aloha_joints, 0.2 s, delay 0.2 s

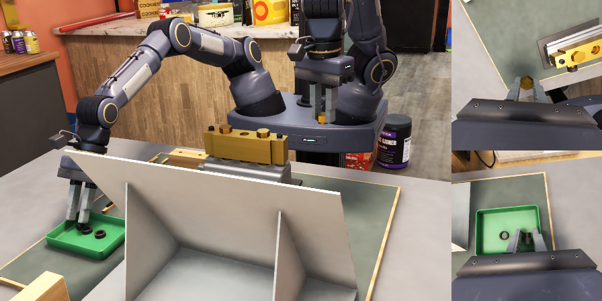R joints 0 67 -10 41 -10 40 -2, 788 -255 51, 53 1 -85, 0 -100 0, 24. L joints -45 35 -53 82 7 74 152, 500 188 215, 0 0 -100, -41 -91 0, 25. Torso joints 485. Base. Camera 1363 422 542, -80 -43 -41, -44 89 -8
[-0.787, 0.613, -0.921, 1.430, 0.127, 1.297, 2.656, 0.23, 0.009, 1.166, -0.182, 0.707, -0.166, 0.692, -0.038, 0.22, 0.485, 0.000, 0.000, 0.000]

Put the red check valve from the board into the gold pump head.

[-0.788, 0.611, -0.921, 1.431, 0.127, 1.297, 2.656, 0.00, -0.014, 1.107, -0.184, 0.729, -0.170, 0.742, -0.041, 0.22, 0.485, 0.000, 0.000, 0.000]
